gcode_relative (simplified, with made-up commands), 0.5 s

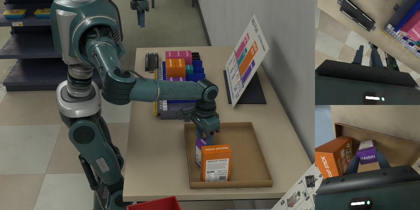R 342 -482 950, 1 1 -100, -20 98 1, 49. L 316 330 1102, 0 0 -100, 12 -99 0, 24. Base. Camera -88 -1566 1797, 21 83 -51, 97 -26 -3

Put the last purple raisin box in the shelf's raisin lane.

T1 G91 G1 X17.3 Y73.5 Z46.5 A-0.6 B0.2 C28.9 S44.9
